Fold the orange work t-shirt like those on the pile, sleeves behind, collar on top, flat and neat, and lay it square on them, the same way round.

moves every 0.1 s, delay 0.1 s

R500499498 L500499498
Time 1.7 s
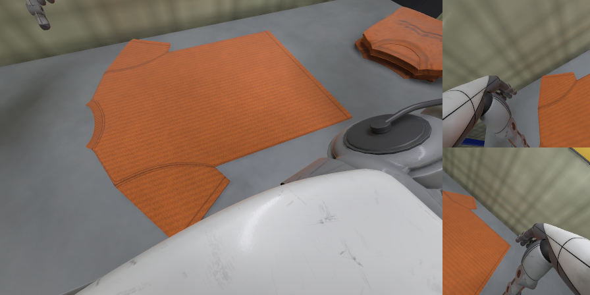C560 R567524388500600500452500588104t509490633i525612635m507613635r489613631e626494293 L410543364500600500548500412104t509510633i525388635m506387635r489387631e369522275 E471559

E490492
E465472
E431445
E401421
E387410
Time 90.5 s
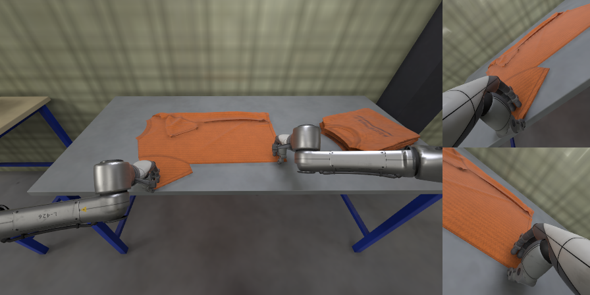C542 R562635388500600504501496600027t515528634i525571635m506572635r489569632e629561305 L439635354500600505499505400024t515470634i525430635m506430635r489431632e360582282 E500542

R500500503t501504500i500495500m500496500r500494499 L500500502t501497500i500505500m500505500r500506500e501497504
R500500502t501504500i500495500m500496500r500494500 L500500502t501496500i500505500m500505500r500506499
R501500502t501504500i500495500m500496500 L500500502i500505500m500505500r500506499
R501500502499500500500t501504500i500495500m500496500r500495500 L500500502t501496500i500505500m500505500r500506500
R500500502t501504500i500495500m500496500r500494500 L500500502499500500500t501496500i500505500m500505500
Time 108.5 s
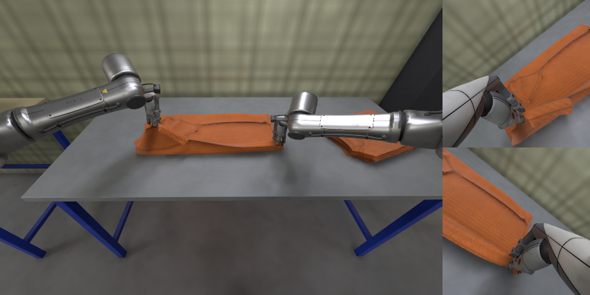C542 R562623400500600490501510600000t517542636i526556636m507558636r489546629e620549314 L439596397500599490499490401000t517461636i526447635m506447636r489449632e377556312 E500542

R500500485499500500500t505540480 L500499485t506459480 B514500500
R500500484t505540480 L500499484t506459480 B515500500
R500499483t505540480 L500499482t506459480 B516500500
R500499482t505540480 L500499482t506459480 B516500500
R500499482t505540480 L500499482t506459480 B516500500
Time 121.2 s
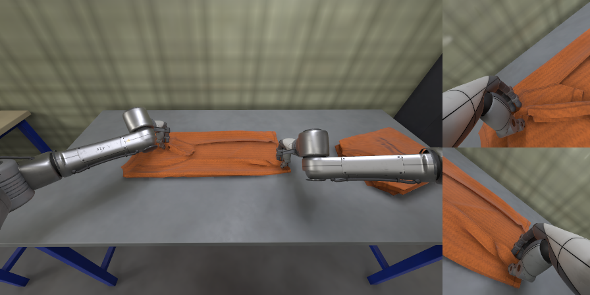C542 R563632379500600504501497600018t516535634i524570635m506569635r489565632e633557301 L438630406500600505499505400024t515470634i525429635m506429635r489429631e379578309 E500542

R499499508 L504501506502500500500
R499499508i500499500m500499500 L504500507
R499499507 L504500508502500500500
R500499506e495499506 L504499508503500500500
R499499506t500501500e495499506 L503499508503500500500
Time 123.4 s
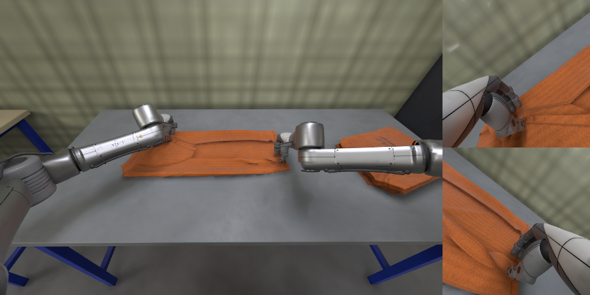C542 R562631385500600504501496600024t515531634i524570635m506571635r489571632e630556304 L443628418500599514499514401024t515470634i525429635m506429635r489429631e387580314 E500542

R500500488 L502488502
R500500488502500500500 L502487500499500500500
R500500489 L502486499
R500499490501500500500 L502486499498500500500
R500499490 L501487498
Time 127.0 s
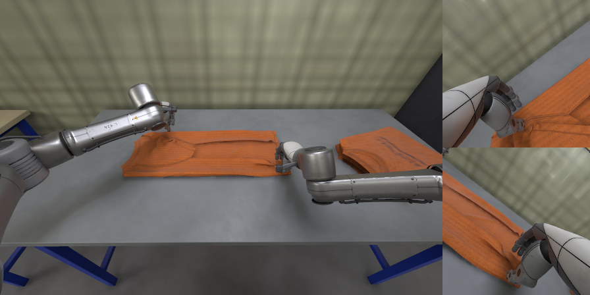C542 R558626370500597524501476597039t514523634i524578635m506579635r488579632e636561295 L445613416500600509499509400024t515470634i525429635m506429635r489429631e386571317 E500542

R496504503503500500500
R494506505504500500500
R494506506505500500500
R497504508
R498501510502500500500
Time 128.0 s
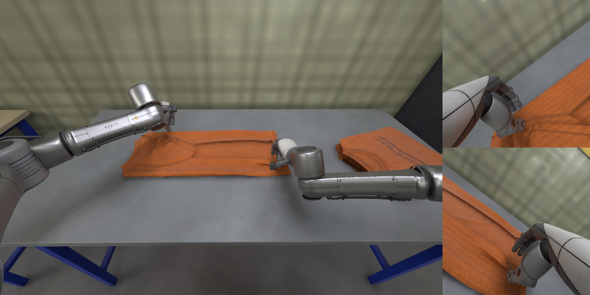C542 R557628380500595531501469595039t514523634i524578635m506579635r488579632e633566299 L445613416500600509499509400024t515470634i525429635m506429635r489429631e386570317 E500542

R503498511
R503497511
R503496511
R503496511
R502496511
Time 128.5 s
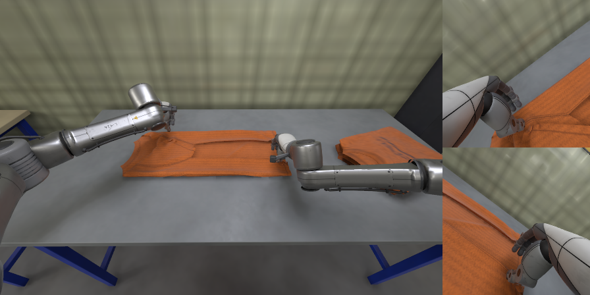C542 R558627386500595531501469595039t514523634i524578635m506579635r488579632e631565301 L445613416500600509499509400024t515470634i525429635m506429635r489429631e386570317 E500542

R502495511
R502494511
R501491508
R501489505
R500487503e498491504
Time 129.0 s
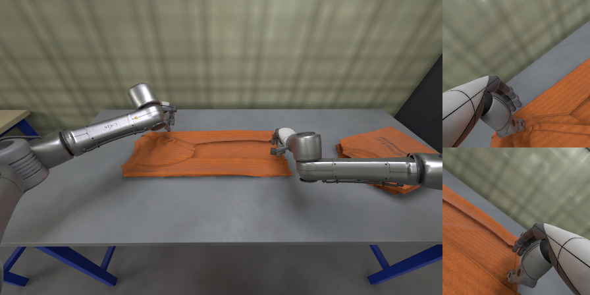C542 R559625392500595531501469595039t514523634i524578635m506579635r488579632e630563302 L445613416500600509499509400024t515470634i525429635m506429635r489429631e386570317 E500542

R500489501
R500491500
R500493500
hold
hold
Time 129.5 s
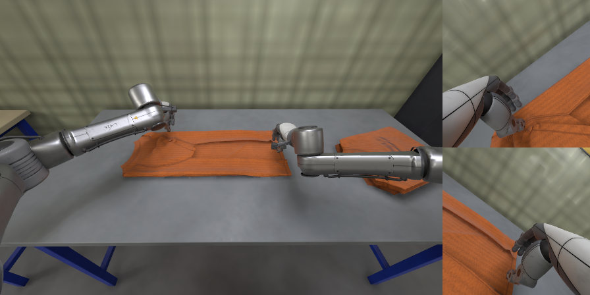C542 R559620393500595531501469595039t514523634i524578635m506579635r488579632e630560303 L445613416500600509499509400024t515470634i525429635m506429635r489429631e386571317 E500542

hold
R502493498499498500500t500497500i500502500m500502500r500502500 L509492494500498500500t499504500i500496500m500496500r500495500
R505487497498496500500t499494500i500506500m500505500r500505500 L519485488499496500500t499507500i500492500m500492500r500492500
R507480496497494500500t499491500i500509500m500508500r500509500 L529477482499494500500t498510500i500489500m500489500r500489500
R509477495497493500500t499492500i500508500m500508500r500508500 L534474478499493500500t498511500i500489500m500489500r500489500
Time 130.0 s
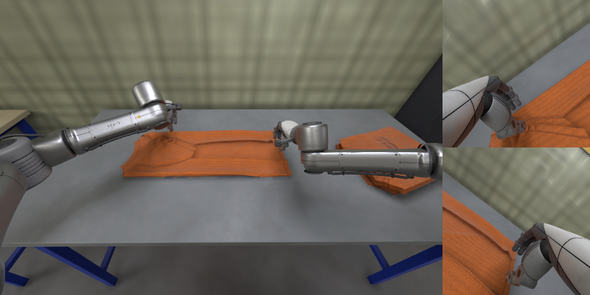C542 R561617392499596529497471596046t513520634i525582635m506582635r488583632e632557302 L450609413500600508503508400034t515474634i525424635m506424635r489423631e388570318 E500542

R509477495496492500500m500505500 L537474475499492500500t498511500i500489500m500489500r500489500e519492514
R509479495496492500500 L539477474499491500500e522492515
R509484495496491499500 L540483474499491500500e526494516
R510489495496491499500 L541490472499491500500e531501516
R511493494496490499500 L542495471499491500500e533504515
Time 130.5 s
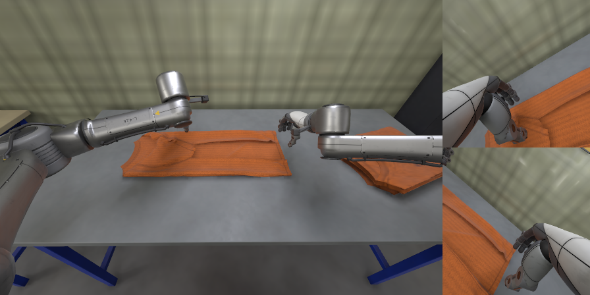C542 R565608390496597522482478596059t512513634i525588635m506589635r488589632e636545296 L470599400499600508518508402059t513486634i525411635m507411635r489411631e397567325 E500542

R510496494497490499500 L542497470499490500500
R510497493498490499500 L541499469499490500500
R509498493498490499500 L541500469499490500500e538490515
R508497493498490499500 L541500469499490500500e536472516
R509497493498491499500 L540499469499490501500e537464515
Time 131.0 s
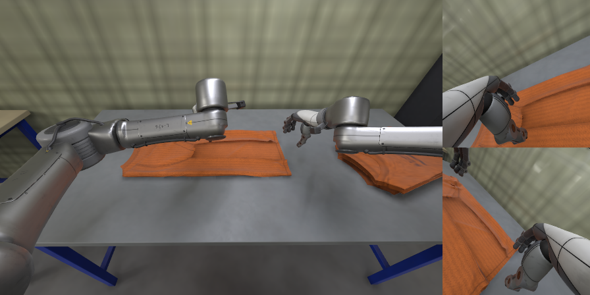C542 R570607387495599516464483592059t512513634i525588635m506589635r488589632e639538291 L491598384498600507536507407059t512487634i525411635m507411635r489411631e414567332 E500542

R509498493498491499500 L540500468499490500500e542465513
R508498493498490498500 L540500469499490500500e544465510
R508498493498490498500 L539501468499491500500e545464507
R508498493498491499500e498491500 L538501468499491500500e547463503
R508498493498491499500e495480501 L538502468499491500500e551462499
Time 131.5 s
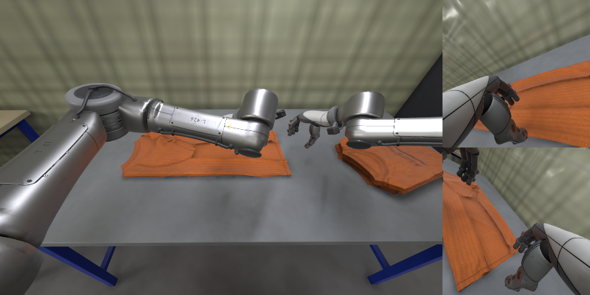C542 R575606383494599512448487585059t512513634i525588635m506589635r488589632e639530288 L512599368497600506552507415059t512487634i525411635m507411635r489411631e435549338 E500542

R509498492498491499500e492477503 L538502468499491500500e553463495
R508497493498491498500 L538503467499491499500e555463490
R507499492497491498500 L538504467499491499500e556464485
R508499492497491498500 L537504467499491500500e558467480
R507498492498491498500 L536505467499491500500e557471476
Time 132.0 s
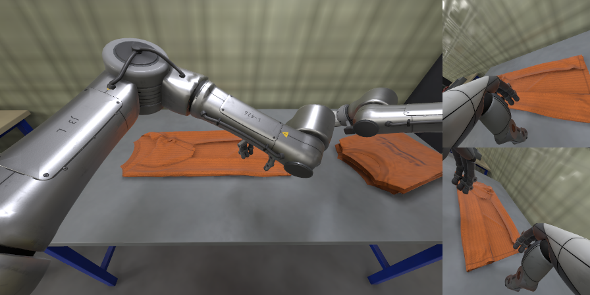C542 R580606380495600507435491575059t512513634i525588635m506589635r488589632e638522287 L532602351496600505565506425059t512487634i525411635m507411635r489411631e463529334 E500542

R506498492498491498500 L533506469499492499500e551481476
R505498493498492499500 L529506472500493499500
R503499494498494499500 L523504478500494500500e527514490
R501499496499496499500 L516503485500496500500e516522497
L507502492e508517500
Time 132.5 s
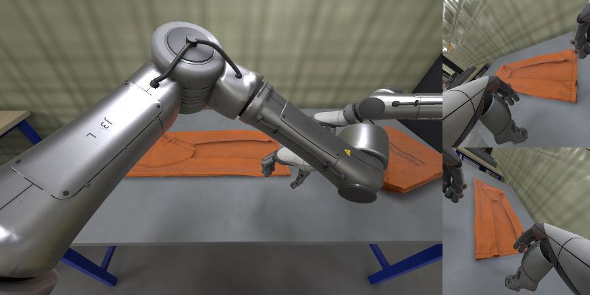C542 R583606377496600504425494566059t512513634i525588635m506589635r488589632e638522286 L547605337496600504575506434059t512487634i525411635m507411635r489411631e486523324 E500542

R499499498
hold
R499498498
hold
hold
hold
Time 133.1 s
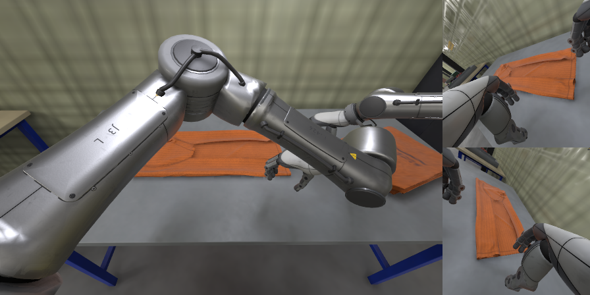C542 R583606376496600504424494565059t512513634i525588635m506589635r488589632e638522286 L549605336496600504576506435059t512487634i525411635m507411635r489411631e488527324 E500542

L498499499
hold
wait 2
B500498501
B500494506
B500487512
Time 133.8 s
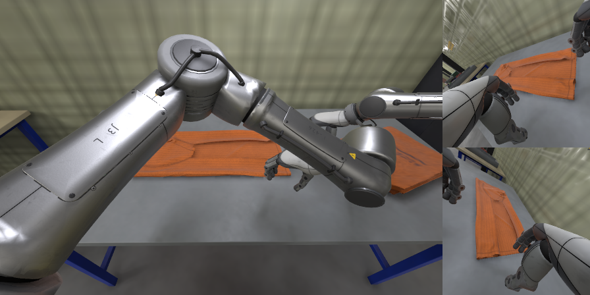C542 R583606376496600504424495565059t512513634i525588635m506589635r488589632e639522286 L549605336496600504576506435059t512487634i525411635m507411635r489411631e488526324 E500542

B499479519
B499471525
B499464531
B500459537
B500454542
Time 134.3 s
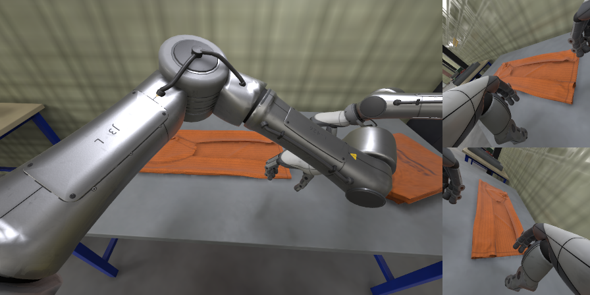C542 R584606376496600504425494565059t512513634i525588635m506589635r488589632e639522286 L549605336496600504576506435059t512487634i525411635m507411635r489411631e488527324 E500542

B500448546
B500444549
B500441553
B500439555
B501437556
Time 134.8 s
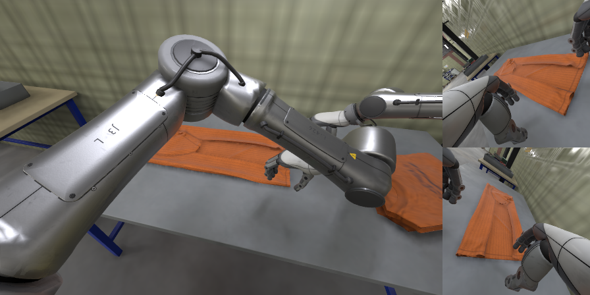C542 R584606376496600504425494565059t512513634i525588635m506589635r488589632e639522286 L549605336496600504576506435059t512487634i525411635m507411635r489411631e488527324 E500542

B501437556
B501437556
B500438555
B500440554
B500443551
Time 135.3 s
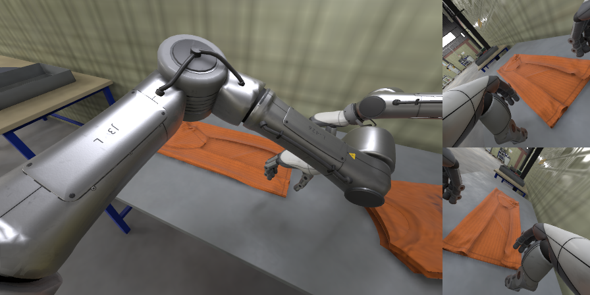C542 R583606376496600504424495565059t512513634i525588635m506589635r488589632e638522286 L548606336496600504576506435059t512487634i525411635m507411635r489411631e487527324 E500542

B500447547
B500452543
B500457538
B500463533
B500470527
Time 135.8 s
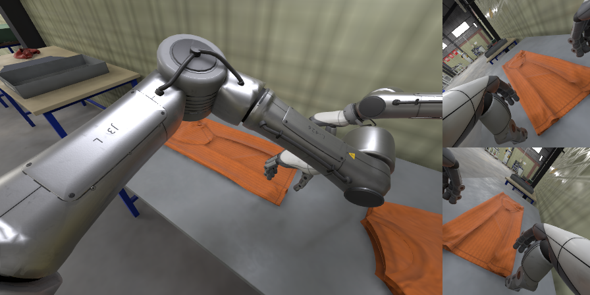C542 R583606376496600504424494565059t512513634i525588635m506589635r488589632e638522286 L548606336496600504576506435059t512487634i525411635m507411635r489411631e487526324 E500542

B500477521
B499484514
B499491508
hold
hold
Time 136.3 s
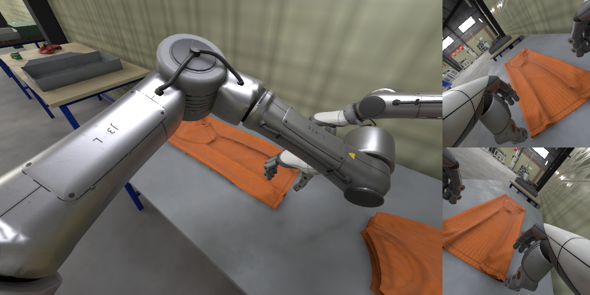C542 R583606376496600504424495565059t512513634i525588635m506589635r488589632e638522286 L548606336496600504576506435059t512487634i525411635m507411635r489411631e487526324 E500542

hold
hold
hold
hold
hold
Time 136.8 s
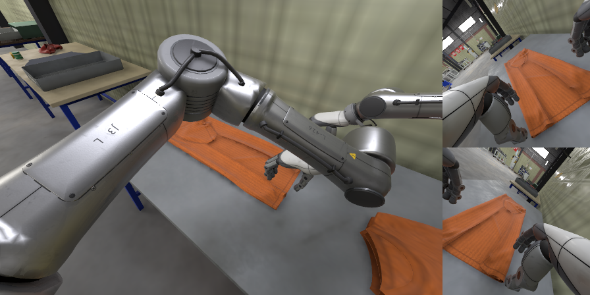C542 R583606376496600504425495565059t512513634i525588635m506589635r488589632e638522286 L549606336496600504576506435059t512487634i525411635m507411635r489411631e487526324 E500542

hold
R497506499 L497506500
R495514500 L496514501
R494522501 L496522502
R493526502 L495526502
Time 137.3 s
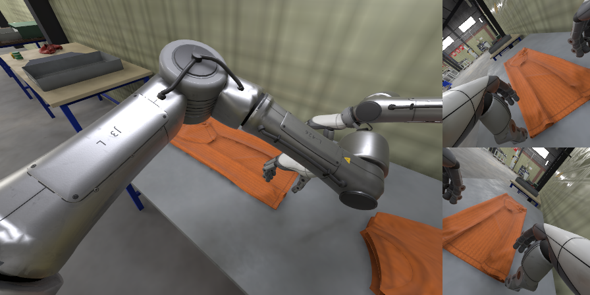C542 R582610377496600504424494565059t512513634i525588635m506589635r488589632e638523287 L548610337496600504576506435059t512487634i525411635m507411635r489411631e487528324 E500542

R492528501 L494528502
R492527501501499500500e493511515 L494528502500499500500
R493525501 L494526502
R493523501 L494523502
R494518500 L495517501
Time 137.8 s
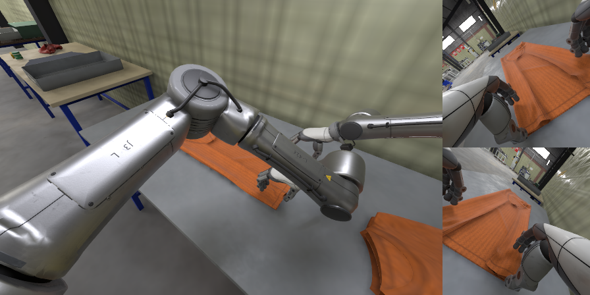C542 R579624378496600504424494565059t512513634i525588635m506589635r488589632e635529294 L545624338495600503576506435059t512487634i525411635m507411635r489411631e488538325 E500542

R495512500 L497512500e500514501
L498506499e500513501
R498501499
hold
hold
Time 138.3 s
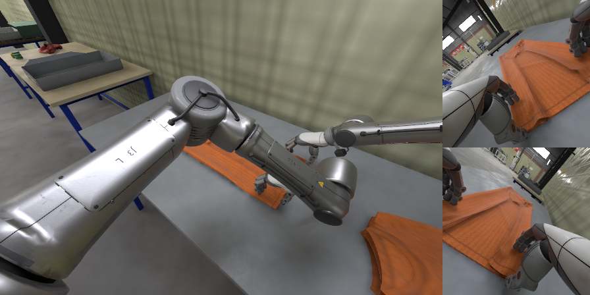C542 R578629379496600504424494565059t512513634i525588635m506589635r488589632e634531296 L545629339496600504576506435059t512487634i525411635m507411635r489411631e487543326 E500542

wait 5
R498500498 L499501500
R498502498 L499503500
R498504499 L499504499
R498506499 L499505499
R498506499 L499506499
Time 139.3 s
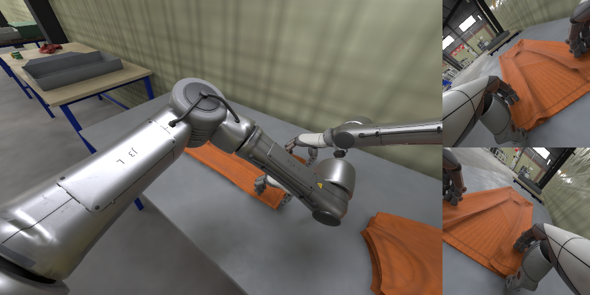C542 R578630379496600504424494565059t512513634i525588635m506589635r488589632e634532297 L544630339495600504576506435059t512487634i525411635m507411635r489411631e487543326 E500542

R499506498e499506503 L499506499e499514500
R499505498e498505504 L499506499e497517501
R498505499e498505504 L499505499e498516501
R497503499e498505504 L499504499
R498502499e498505504
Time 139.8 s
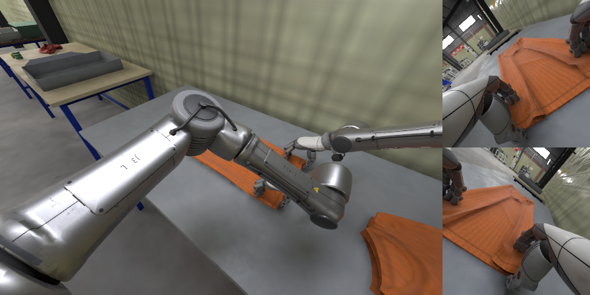C542 R578634379496600504424494565059t512513634i525588635m506588635r488589632e633534298 L545634339496600503576506435059t512487634i525411635m507411635r489411631e486550327 E500542

Re499504502 L498501499
hold
hold
hold
R498501499500500501500t501504500i500497500m500497500r500497500 L499501500502500502500t501496500i500503500m500503500r500503500
R497501500501500501500t501506500i500495500m500495500r500495500 L498501501503500503500t501494500i500505500m500505500r500505500
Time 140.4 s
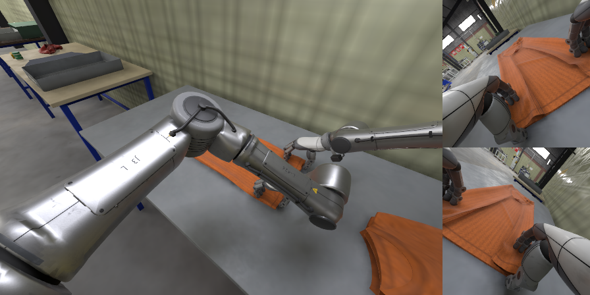C542 R578634379496600504424494565059t512513634i525588635m506588635r488589632e633534299 L544634339496600504576506435059t512487634i525411635m507411635r489411631e486550327 E500542

R497501500501500501500 L497501501t501494500i500505500
R496501500i500495500m500495500r500495500 L496502502501500502500i500505500m500505500r500505500
R496501501500500501500t501505500i500495500m500495500r500495500 L496502502t501495500i500505500m500505500r500505500
R496501501i500495500r500495500 L496502502i500505500m500505500r500505500
R496501500t501505500i500495500m500496500r500495500 L496502502i500505500m500505500r500505500
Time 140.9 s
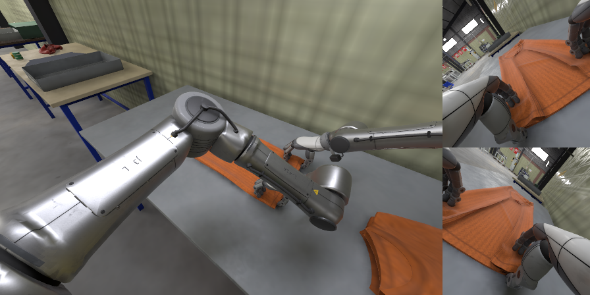C542 R577634380494600505424492564048t513517634i524582635m506582635r488582632e633535299 L544634340493600506576509435051t513486634i525418635m506418635r489417631e487550327 E500542

R496501501501500501500t501505500i500495500m500495500r500494500 L495502502502500501500t501495500i500505500m500505500r500505500
R496501501t501506500i500495500r500494500 L495502502t501494500i500504500m500505500r500505500
R496501500t501506500i500495500m500496501r500494500 L496502502501500502500i500504500m500505500r500505500
R496501500t501506500i500495500m500496501r500494500 L496502502t501494500i500504500m500505500r500505500
R496501501501500501500t501507500i500495500m500495500r500494500 L496502502t501493500i500504500m500505500r500505500
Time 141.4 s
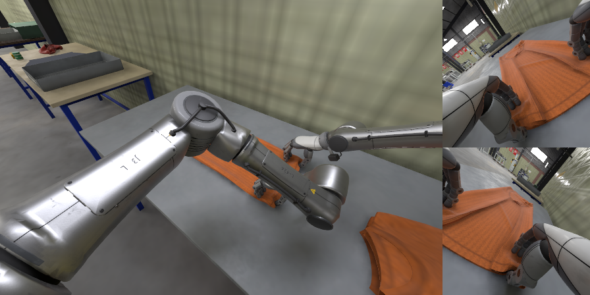C542 R576634381493600506424491564037t514522635i524574636m506575635r489574632e632536300 L542634341493600507576510435043t513485634i525425635m506426635r489425631e486550327 E500542

R496501501t501507500i500495500m500494500r500494500 L495502502i500505500m500505500r500505500
R496501501t501507500i500494500m500494500r500494500 Lt501493500i500505500m500505500r500505500
R496501501501500501500t501507500i500494500m500495500r500494500 L496502502t501493500i500505500m500505500r500505500
R496501500t501507500i500494500m500494500r500494499 L496502502502500502500t501493500i500505500m500505500r500505500
R496501500t501507500i500494500m500495500r500494499 L495502502t501493500i500505500m500505500r500505500
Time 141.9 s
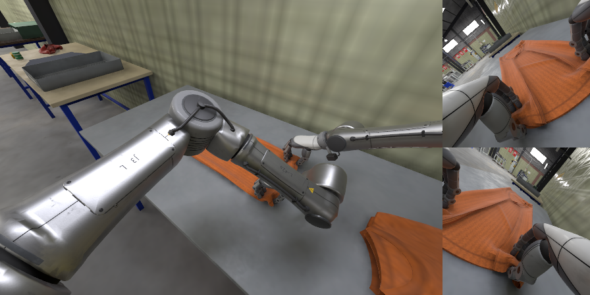C542 R574634382492599507424489564021t515530635i525566636m506567636r489565632e632536300 L541634342492599507576510435031t514480634i525432635m506433635r489433631e485550328 E500542

R496501500t501507500i500494500m500495500r500494500 L495502502t501493500i500505500m500505500r500505500
R496501500t501507500i500494500m500494500r500495500 L495502502t501492500i500505500m500505500r500505500
R496501500501500501500t501507500i500493500m500494500r500495500 L496502501t501492500i500505500m500505500r500505500
R497500500t501508499i500493499m500494500r500494500 L496501501t501492500i500505500m500505500r500505500
R497501499t502509499i500493498m500494499r500495500 L496501501t501492500i500506500m500505500r500505500
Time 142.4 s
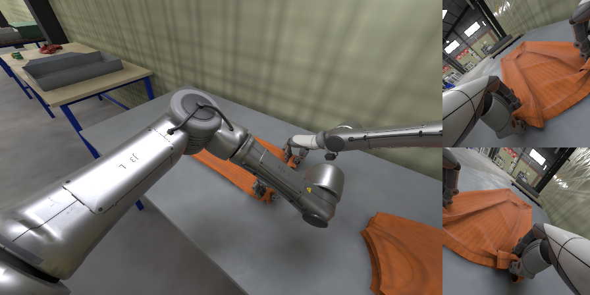C542 R573634383491599508424488564005t516537636i525558636m506560636r489557631e632537301 L540634343491599508576512436017t515473635i525439636m506441636r489441632e485550328 E500542

R497501499t501504499m500493499r500496500 Lt501492500i500506500m500506500r500506500
Rt501507498i499497499m500498499 Lt502491499i500506499m500506499r500505500
Rt503520494i497490497m500494497 Lt501494499m500503499
R499502498t504534487i495483493m499491495 Lt502480495i498510497m499506497
Rt506542480i494477489m499488493 Lt504467488i496516493m499509495
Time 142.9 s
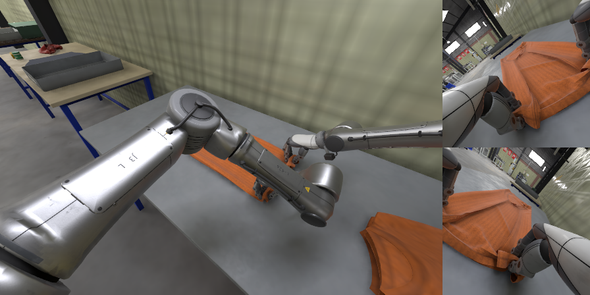C542 R572634384490599508424487564003t516537636i525556636m507557636r488553632e632537301 L539634344491599508576512436008t515469636i526445636m507445636r489448632e484549328 E500542

Rt506541480 Lt505458482i494521490m499512493
Rt505541480 Lt505460482
R498499499t505540480 L498499500t505459482m499513493
R495494501499500499500t505540481 L496494502t505460482i493520490m498513494
R492487503t505540481e493492507 L493487504499500499500t505460482
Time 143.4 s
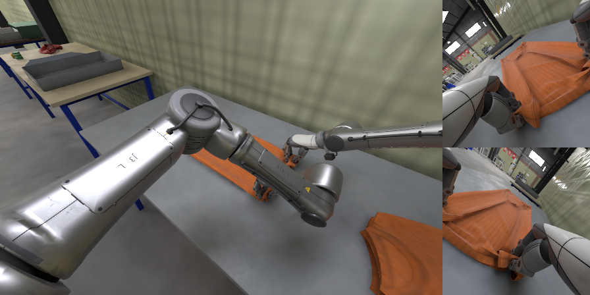C542 R572634384490599508424487564001t517540636i525555636m507558636r488553632e631537301 L539634344490599508575513436003t516466635i525447635m507446636r489448632e484549328 E500542

R490481505499500498500t505540481e492488507 L490482506498500498500t505460482
R488478506499500498500t505540481 L488479507498500498500t505460482i493521490e485481506
R487479507498500498500t505540481 L488479508499499498500t505460482m497513493e490473503
R487479508t505540481 L489479508499499498500t505459482e491473502
R487479508499500499500t505540481 L489479509499500499500t506458481
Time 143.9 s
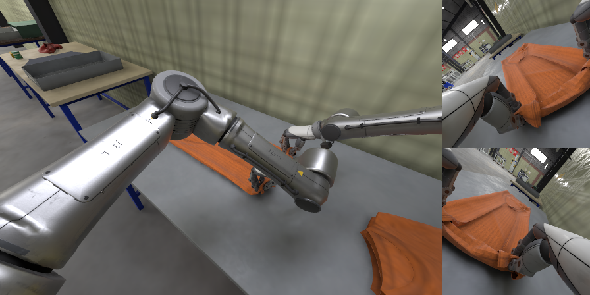C542 R568625387493600506424491564001t517540636i525555636m507558636r488553632e628531303 L535625347493600506576509436003t516466635i526448635m509446636r489448632e478540330 E500542

R487481508t505540481 L487481509t506458481
R486481509500500498500t505540481 L486481509499500499500t506458481
R486481509t505540481 L486482509t506458481
R486481509500500499500t505540481 L486482510t506458481
R487483509t505540481 L487483509499500500500t506458481
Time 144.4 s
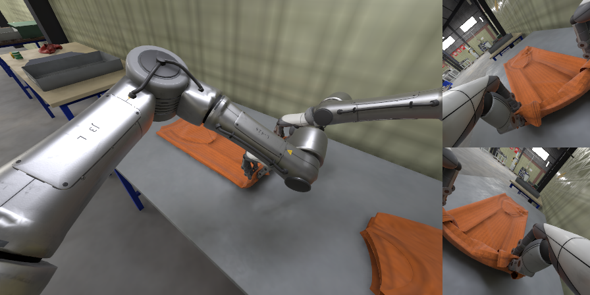C542 R562616392495600505424493564001t517540636i525555636m507558636r488553632e624527307 L529616352495600504576507436003t516466635i526448635m509446636r489448632e470531332 E500542

R487484508499500499500t505540481 L488484509t506458481
R489488507t505540481 L489488508t506458481
R491490506t505540481 L491491506500500499500t506458481
R493493503t505540481 L494494502t506458481
Rt505540481 L497497500t506458481
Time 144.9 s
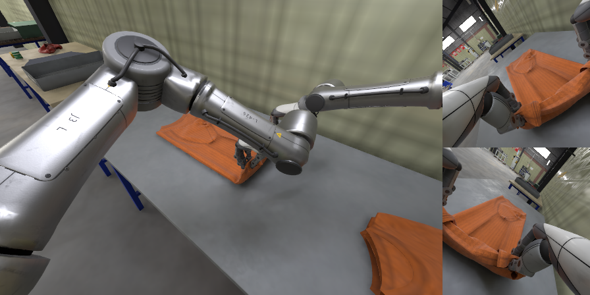C542 R557609397496600503424495564001t517540636i525555636m507558636r488553632e620525310 L523609357496600503576505435003t516466635i526448635m509446636r489448632e463527333 E500542

Rt505540481 Lt506458481
R500499498t505540481 Lt506458481
Rt505540481e497501503 L499499499t506458481
Rt505540481 Lt506458481
Rt505540481 Lt506458481
